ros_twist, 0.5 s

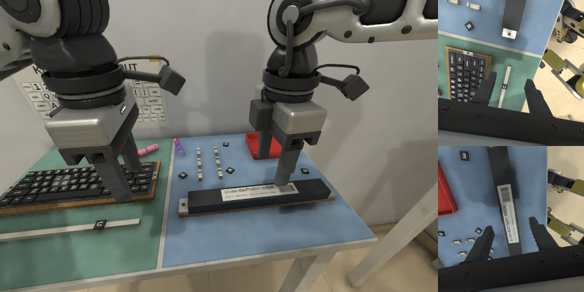R 380 45 106, 0 0 -100, -82 -57 0, 62. L 250 235 119, 1 0 -100, -86 -51 -1, 50. Base. Head 23 35. Camera 121 35 314, 75 32 -57, 39 -92 0

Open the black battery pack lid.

right_twist: {linear: {x: -0.005, y: 0.017, z: -0.041}, angular: {x: 0.00, y: 0.01, z: -0.11}}
right_gripper: {position: 0.062}
left_twist: {linear: {x: 0.000, y: 0.000, z: 0.000}, angular: {x: 0.00, y: 0.00, z: 0.00}}
left_gripper: {position: 0.050}
cmd_vel: {linear: {x: 0.000, y: 0.000}, angular: {z: 0.000}}
head: {pan: 0.00, tilt: 0.00}
